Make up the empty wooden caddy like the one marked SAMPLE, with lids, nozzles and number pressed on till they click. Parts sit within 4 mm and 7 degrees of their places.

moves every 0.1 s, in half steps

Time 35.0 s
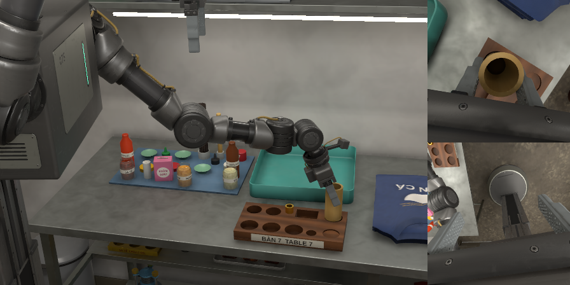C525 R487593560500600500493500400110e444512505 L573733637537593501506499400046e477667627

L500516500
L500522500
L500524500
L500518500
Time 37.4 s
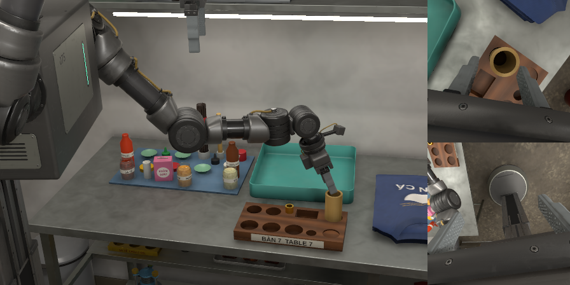C525 R487593560500600500493500400110e444513504 L569722640535594504513499401057e472671627

L423472557501470506500
L412480565499466506500
L409488571499462506500
L407498573497462508500
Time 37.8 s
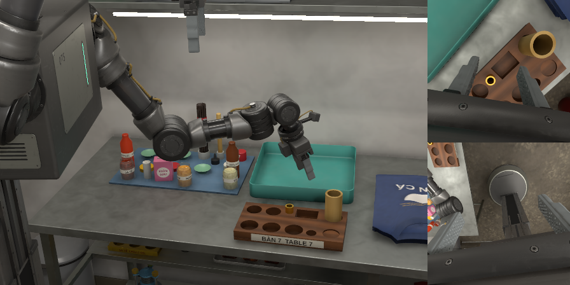C525 R487593560500600500493500400110e444513504 L552718652530595511535499406057e460678633

L409506575497462508500
L412512577495462509500
L414520576495462509500
L415522574495462509500
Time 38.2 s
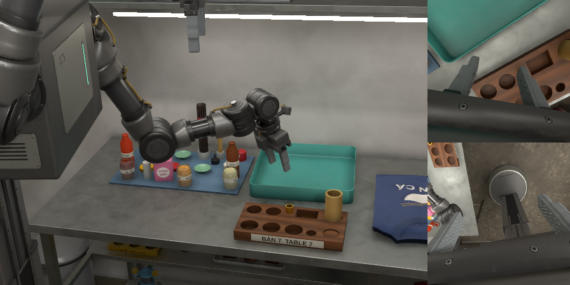C525 R487593560500600500493500400110e444512504 L535720667522597514558499418057e450683640

L415526574495462509500
L415526574495462507500
L415528572495462507500
L417526570495464505500
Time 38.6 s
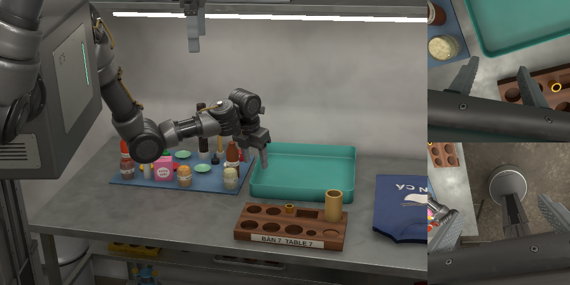C525 R487593560500600500493500400110e444512504 L518725682513598515577500436057e441685645

L420524567495466505500
L429520558495472505500
L440518549497476505500
L454516535496482503500
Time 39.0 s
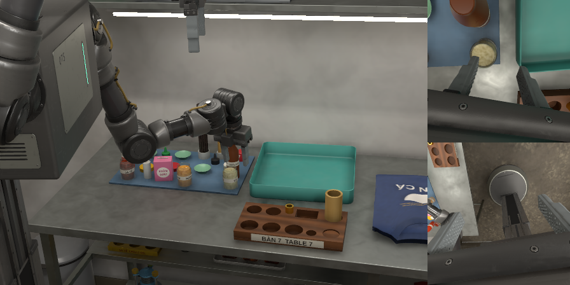C525 R487593560500600500493500400110e444512504 L504729694508599513588500453057e435686647

L471516522498488502500
L485514510498494502500
hold
L498502500500498500500
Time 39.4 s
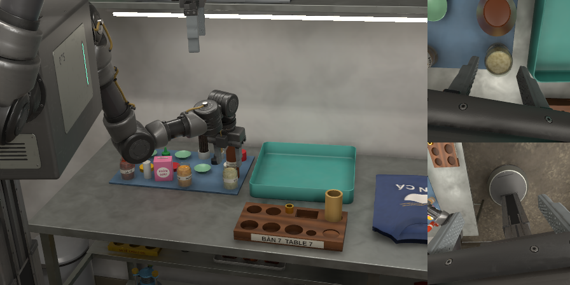C525 R487593560500600500493500400110e444512504 L500732697506599512591500458057e434686647

hold
hold
L502508502
L504518501
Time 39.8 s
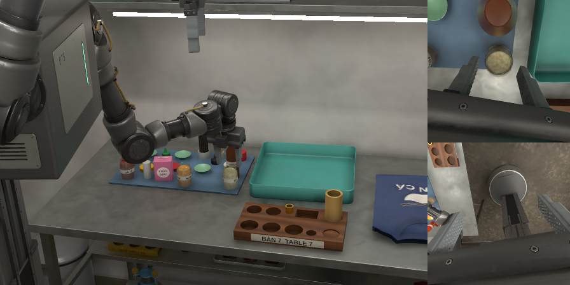C525 R487593560500600500493500400110e444512504 L500733697506599513591500459057e434686647

L504532501
L502542500
L500546500
L500542500
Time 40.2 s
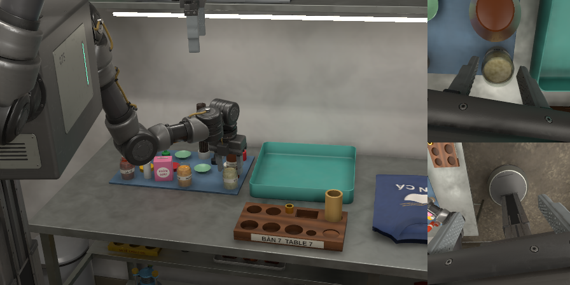C525 R487593560500600500493500400110e444512505 L500740697506599512591500459057e436687644

L500530500
L500518500
hold
hold
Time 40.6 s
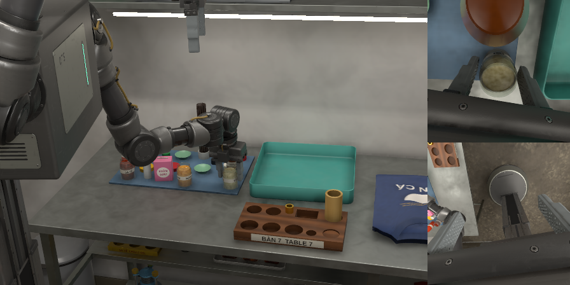C525 R487593560500600500493500400110e444512504 L500745697506599513591500459057e437687643

hold
L498500500500500500488
hold
hold
hold
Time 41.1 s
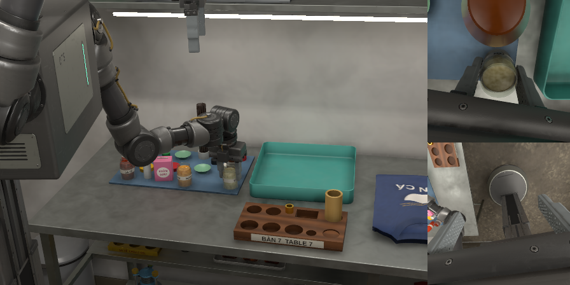C525 R487593560500600500493500400110e444512504 L500745697506599513591500459047e437687643

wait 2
L500482498502504500497
L501462496504506497500
L505438491506512497500
L505428477507518495500
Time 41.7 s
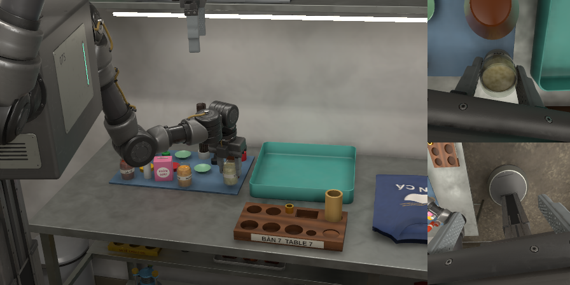C525 R487593560500600500493500400110e444513504 L501739696507599514589500455047e434687644

L510428454507526495497
L515438433507532495500
L521458416506536497500
L525476404504540497500
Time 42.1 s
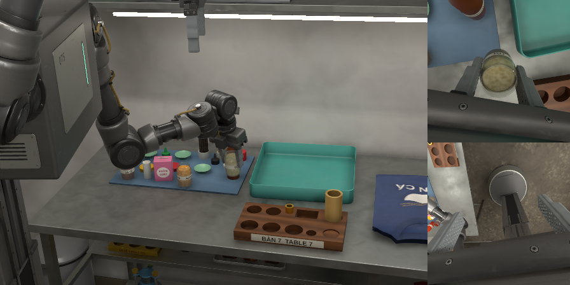C525 R487593560500600500493500400110e444512505 L503726685514597518578500438047e427688644

L530492397500542500500
L532502399498542500500
L538510396498542502500
L540518396497540505500
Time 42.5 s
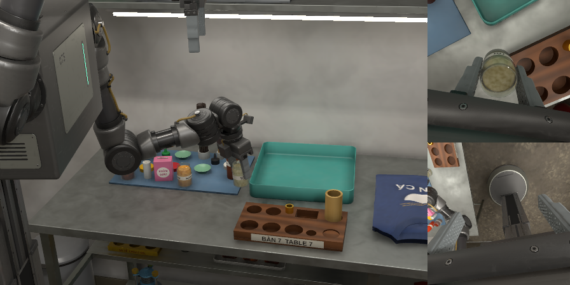C525 R487593560500600500493500400110e444512505 L509726665518598513557500418047e427690638

L546522395497540506500
L548524394497540506500
L550520396497540505500
L551518400497540505500
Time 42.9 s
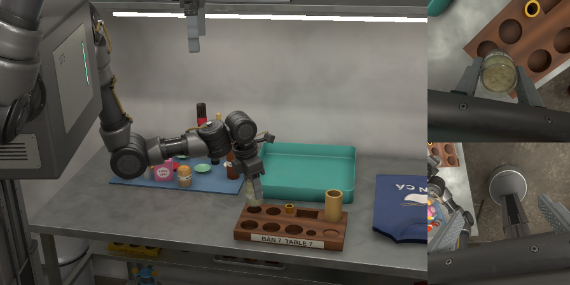C525 R487593560500600500493500400110e444512505 L519731644516598506533501406047e434689631

L547514413498536502500
L540512426498530502500
L529514446498522502500
L518514467498514502500
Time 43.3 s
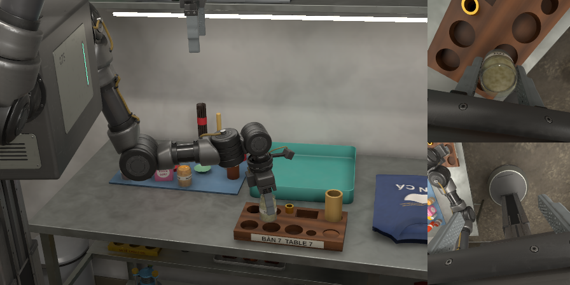C525 R487593560500600500493500400110e444512505 L527734629515599502512500401047e442688625

L508510485
hold
L500500498500500500500
hold
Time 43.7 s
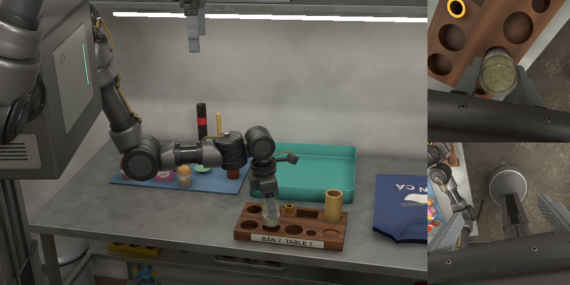C525 R487593560500600500493500400110e444512505 L528736627514599501509500400047e443687624

hold
L500508502
L500516502
L500520500
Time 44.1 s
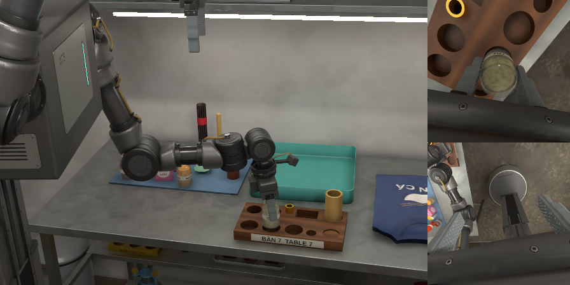C525 R487593560500600500493500400110e444512504 L528737627514599501509500400047e443687624

L500518500
L500516500
L500516500
L500520500
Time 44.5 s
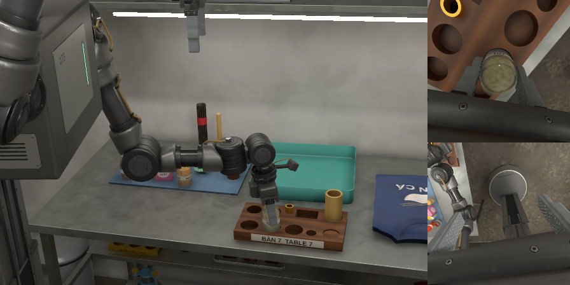C525 R487593560500600500493500400110e444512504 L528741627514599501509500400047e443687623

L500522500
L500516500
L500510500
hold
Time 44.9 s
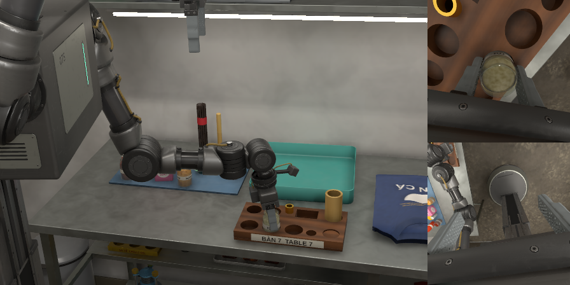C525 R487593560500600500493500400110e444512504 L528745627514599501509500400047e443687622

hold
hold
L498502500500500500511
hold
hold
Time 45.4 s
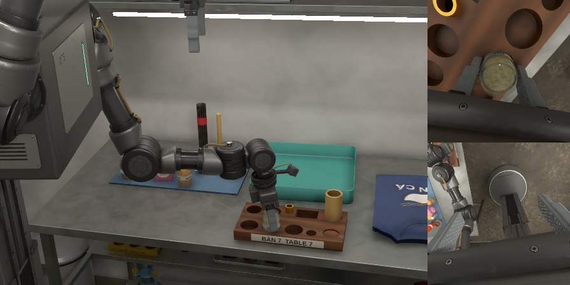C525 R487593560500600500493500400110e444512504 L528745627514599501509500400057e443687622

hold
L500496500
L500482500
L500464500
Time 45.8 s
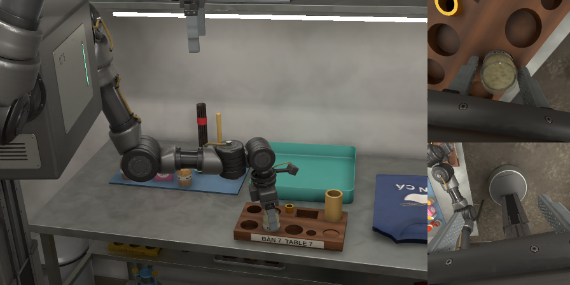C525 R487593560500600500493500400110e444512504 L528743627514599501509500400058e443687623

L500448500
L500440500
L499446504
L495458511500498498510
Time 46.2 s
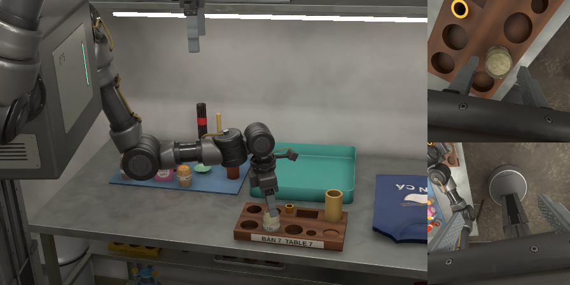C525 R487593560500600500493500400110e444512504 L528732627515599501509500400058e443687624

L486472530499496496500
L477484550501494496500
L465492571501490496500
L457496587501488496500
